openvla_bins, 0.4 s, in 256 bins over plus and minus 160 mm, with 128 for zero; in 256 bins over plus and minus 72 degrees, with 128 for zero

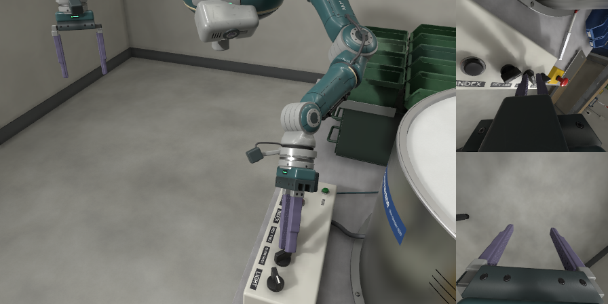R -352 -200 928, 2 91 42, -94 16 -29, 80. L 107 166 681, -11 99 -4, 29 0 -96, 16. Camera 1333, 0 -81 -58

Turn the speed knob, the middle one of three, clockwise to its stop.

128 128 128 128 128 128 255 131 132 123 123 184 126 51
